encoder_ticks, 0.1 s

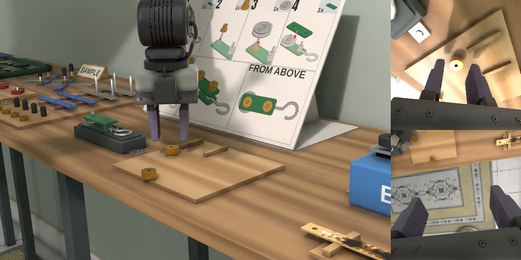R joints 41 16 -61 99 -123 84 -28, 446 36 306, -5 40 -92, 100 5 -3, 94. L joints -3 36 -46 99 23 -71 2, 264 235 48, 0 0 -100, 68 73 0, 34. Torso joints 635. Camera 940 -272 291, -74 61 -28, 65 76 -4
2520,2234,1351,3170,650,3000,1735,94,2015,2457,1523,3171,2311,1242,2071,34,635

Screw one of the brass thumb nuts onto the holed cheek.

2520,2234,1351,3170,650,3000,1735,94,2012,2436,1531,3127,2303,1268,2089,34,635
